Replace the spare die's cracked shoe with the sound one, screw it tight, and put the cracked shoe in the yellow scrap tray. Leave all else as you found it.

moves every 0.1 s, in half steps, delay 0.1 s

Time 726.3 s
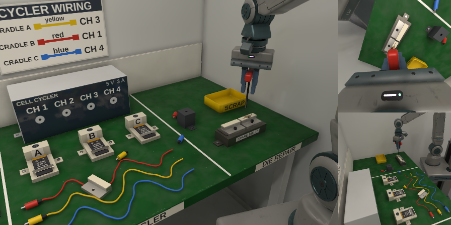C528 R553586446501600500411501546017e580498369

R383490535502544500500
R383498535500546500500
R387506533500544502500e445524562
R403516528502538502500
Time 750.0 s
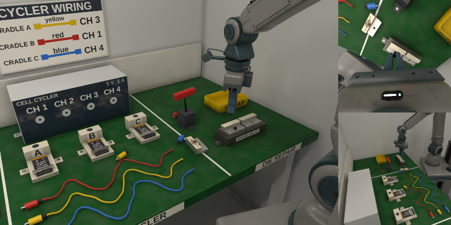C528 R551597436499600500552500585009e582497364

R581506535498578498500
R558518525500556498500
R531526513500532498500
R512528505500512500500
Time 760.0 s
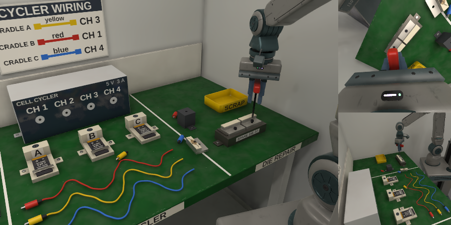C528 R564595442500600500404500529017e583498365

R500502500
hold
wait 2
R502502500
R502506502500500498500
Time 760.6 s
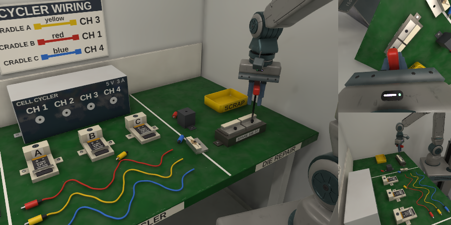C528 R564597442500600500404500529017e583498365

R502508502
R500508500
hold
hold
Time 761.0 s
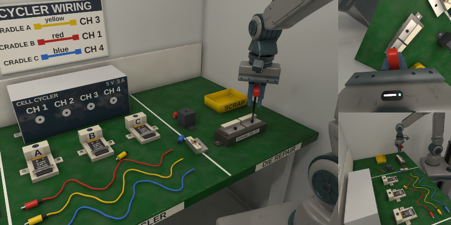C528 R564598442500600500404500529017e582498366

R502502500500550500500
R502502500500598500500
R502502500500614500500
R502502500500616500500
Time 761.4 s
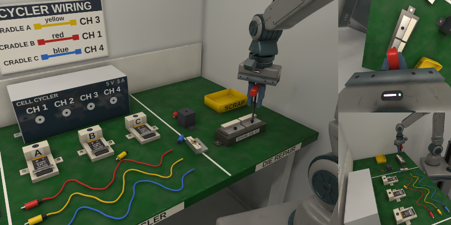C528 R564598442500600500427500569017e582498366

R502502500500618500500
R502502500500618500500
R502502498500618500500
R502502498500618500500
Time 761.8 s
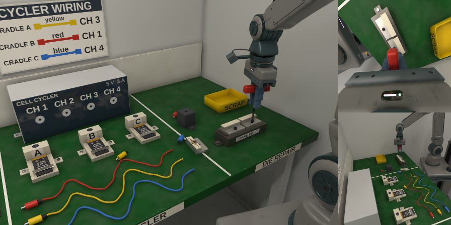C528 R565598442500600500506500600017e582498366

R502502498500618500500
R502502498500616500500
R500502498500616500500
R500502498500616500500
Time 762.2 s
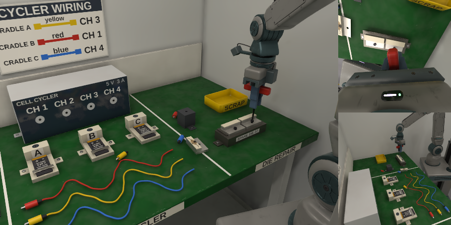C528 R565598442500600500574500567017e583498366

R500502498500616500500
R500502500500618500500
R500502500498618502500
R498502500500616502500
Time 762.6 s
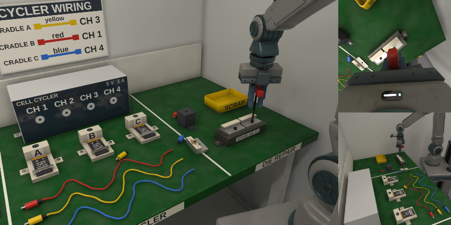C528 R564598441500600500597500475017e583498366

R498502500500616500500
R498502500500616500500
R498502502500616502500
R500502502500616502500
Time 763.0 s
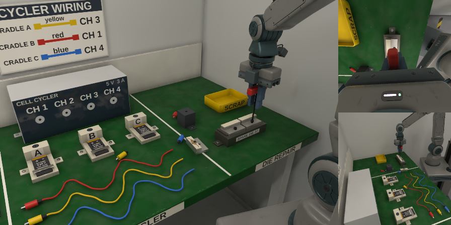C528 R564598441500600500543500410017e582498366

R500502502500616500500
R500502502500616500500
R500502502500616500500
R500502502500608500500
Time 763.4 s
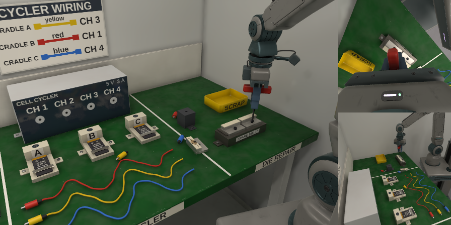C528 R564598442500600500458500409017e582498366

R500498502500562500500
R500494502500514500500
R500490500502490500500
R500490500502476500500
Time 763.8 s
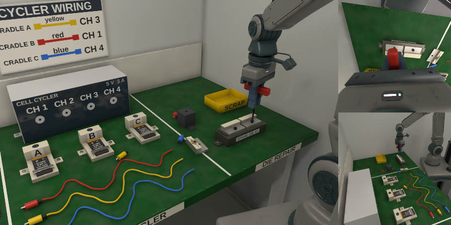C528 R564598442500600499428500431017e582498366

R500496500500440500500
R500500500500404500500
R500500498500390500500
R500498498500386500500
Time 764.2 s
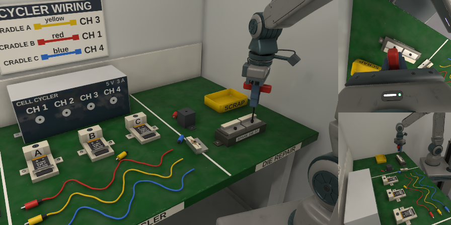C528 R564597442500600500474500403017e583498365

R502500498500386498500
R502500498500386498500
R502500498500386500500
R502500500500386500500
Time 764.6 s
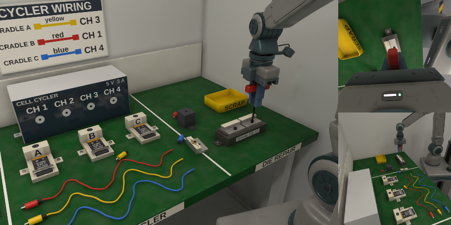C528 R564597441501600500556500417017e583498365

R502500500500386500500
R502500500500386498500
R502500500500384498500
R502498500500384500500
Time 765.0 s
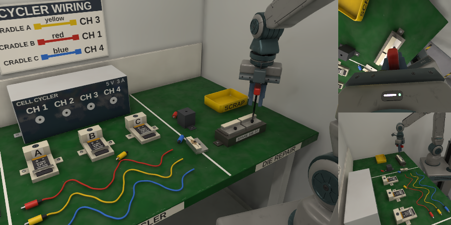C528 R565597441500600500599500489017e583498365

R502498502500386500500
R500500502500386498500
R500500502500386498500
R500500502500386500500
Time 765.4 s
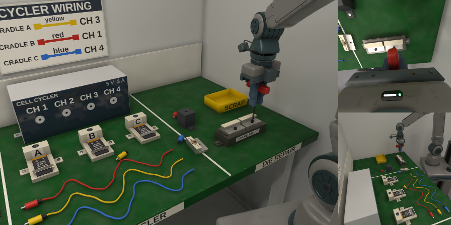C528 R565597442501600500573500568017e583498365

R500500502500386500500
R500500502500384500500
R500500502500384500500
R500500500502386500500
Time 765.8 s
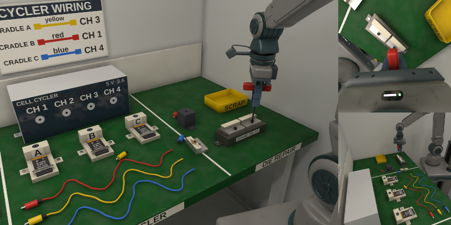C528 R565597442500600500495500600017e583498366

R500498500502386498500
R498498500500386498500
R498500502500386500500
R498500502500394500500
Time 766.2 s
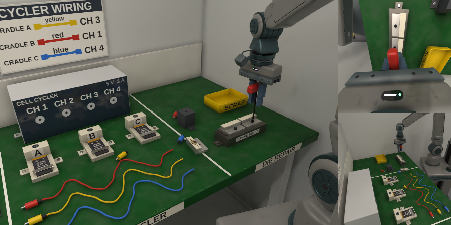C528 R564597442501600500421501562017e583498366

R500500500500432500500
R500502500
R500506500
R500506500500500500500
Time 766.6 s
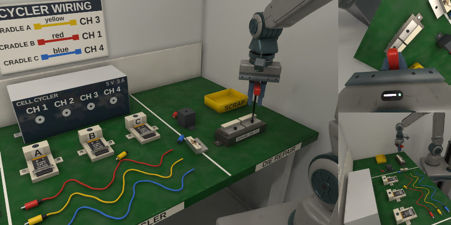C528 R564597442500600500403500525017e582498366

R500506500
R500508500
hold
hold
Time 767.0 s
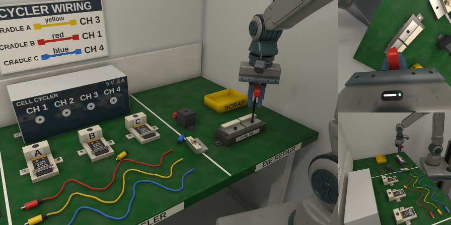C528 R564598442500600500403500525017e582498367

R502502500500550500500
R502502500500598500500
R502502500500616500500
R502502500500618500500
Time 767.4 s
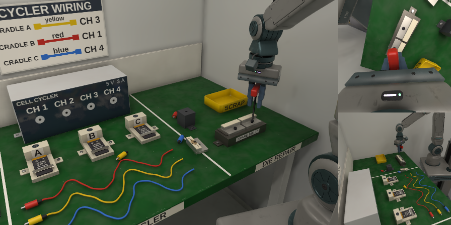C528 R564598442500600500424500566017e582498367

R502502500500618500500
R502502500500618500500
R502502500500620500500
R502502498500620500500
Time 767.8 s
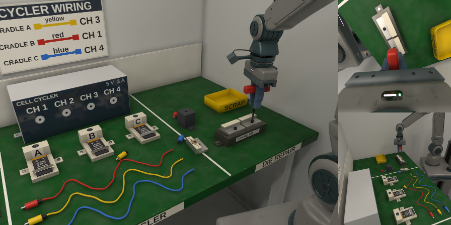C528 R565598442500600500503500600017e582498366

R502502498500618500500
R500502498500618500500
R500502498500618500500
R500502500500618500500
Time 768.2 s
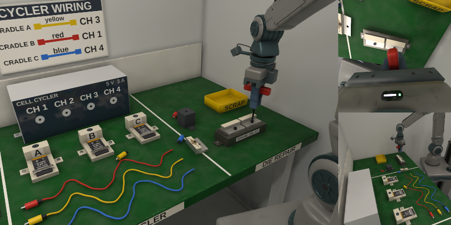C528 R565598442500600500572500569017e583498366

R500502500500618500500
R500502500498618500500
R500502500500616500500
R500502500500616500500
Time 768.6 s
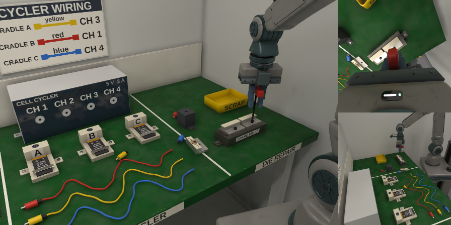C528 R564598441500600500597500477017e583498366

R500502500500618500500
R500502500500618500500
R500502502500618500500
R500504502500618500500
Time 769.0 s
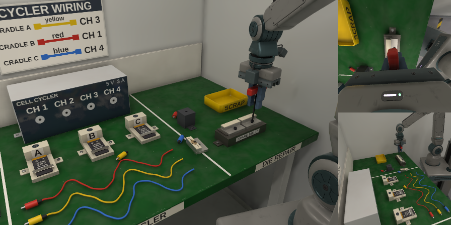C528 R564598441500600500544500410017e582498366

R500504502500618500500
R500504502500616500500
R500504502500616500500
R500502502500608500500
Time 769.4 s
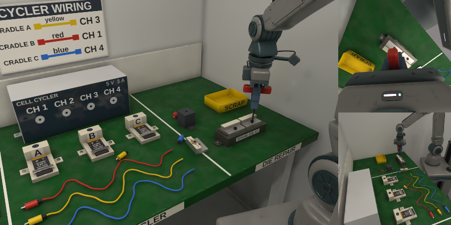C528 R564598442500600500459500409017e582498366

R500498502500562500500
R500494500502514500500
R500492500502488500500
R500490500502476500500
